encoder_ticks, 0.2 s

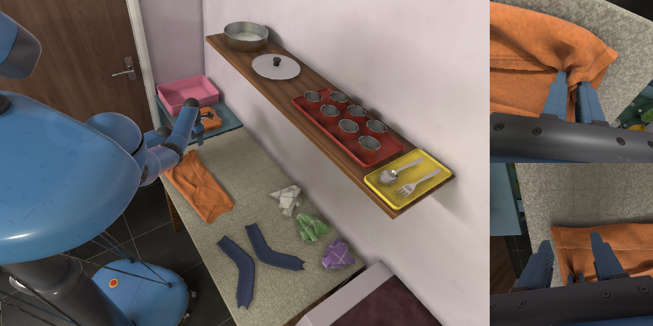R joints -6 44 52 -3 -92 -138, 687 -165 123, 6 -5 -100, -59 -81 0, 50. L joints -29 36 48 0 -77 -7, 581 -69 20, 9 -6 -99, 59 81 1, 16. Torso joints 725. Base. Camera -297 -578 1147, 66 10 -75, 23 -97 7
1981,2545,2636,2014,996,478,50,1713,2455,2589,2053,1170,1969,16,725,0,0,2048

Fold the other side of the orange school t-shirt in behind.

1981,2546,2635,2014,996,477,50,1711,2457,2584,2053,1172,1971,9,725,0,0,2048
